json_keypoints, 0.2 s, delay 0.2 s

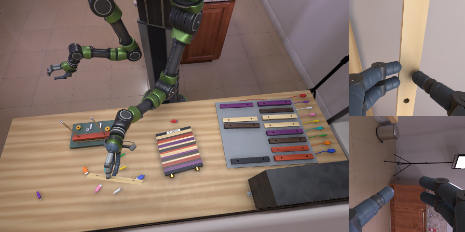R 359 -552 968, 62 -74 -26, 17 -20 97, 34, tips 0 -26 146, 12 25 146, -12 25 146. L 811 143 1154, 93 18 -33, 31 12 94, 14, tips 0 16 143, 12 -16 145, -12 -16 145. Base. Camera 878 431 1923, -45 -15 -88, -32 95 0
{"right": {"points": [284.3, -463.1, 998.8, 354.4, -546.4, 941.4, 363.6, -557.1, 993.9], "thumb": [0.0, -26.5, 145.8], "index": [11.5, 24.9, 146.5], "middle": [-11.5, 24.9, 146.5]}, "left": {"points": [700.2, 121.1, 1193.9, 816.8, 145.0, 1170.7, 806.1, 140.9, 1138.3], "thumb": [0.0, 15.6, 143.0], "index": [11.5, -15.9, 145.0], "middle": [-11.5, -15.9, 145.1]}, "base": [0.0, 0.0, 0.000]}

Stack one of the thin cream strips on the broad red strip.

{"right": {"points": [284.3, -463.7, 998.4, 354.5, -547.0, 941.2, 363.6, -557.6, 993.4], "thumb": [0.0, -26.1, 144.9], "index": [11.5, 24.3, 146.4], "middle": [-11.5, 24.3, 146.4]}, "left": {"points": [666.5, -4.1, 1234.5, 751.1, 36.6, 1159.1, 739.1, 29.9, 1144.6], "thumb": [0.0, -11.2, 127.2], "index": [11.5, 1.3, 138.0], "middle": [-11.5, 1.9, 138.4]}}
